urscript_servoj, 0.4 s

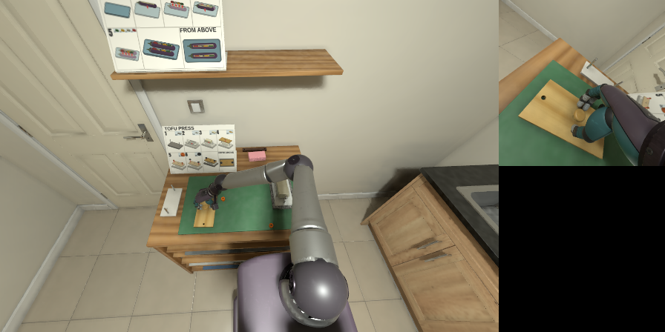R joints 7 95 59 80 -72 24 -27, 479 359 47, 0 0 -100, 5 100 0, 37, tips 15 21 125, 24 73 125, 6 73 125, -10 40 66, -21 39 60. Torso joints 913. Base. Camera 20 151 934, 63 -3 -77, -5 -100 0
servoj([0.1280, 1.6633, 1.0342, 1.4022, -1.2582, 0.4124, -0.4678])
rq_move(156)
set_thumb([0.015, 0.021, 0.125])
set_index([0.024, 0.073, 0.125])
set_middle([0.006, 0.073, 0.125])
set_ring([-0.010, 0.040, 0.066])
set_little([-0.021, 0.039, 0.060])
set_torso([0.913])
set_base([0.000, 0.000, 0.0000])

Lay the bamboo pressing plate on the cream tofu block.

rq_move(241)
set_thumb([0.017, 0.047, 0.118])
set_index([0.023, 0.057, 0.123])
set_middle([0.006, 0.058, 0.121])
set_ring([-0.010, 0.040, 0.063])
set_little([-0.021, 0.039, 0.057])
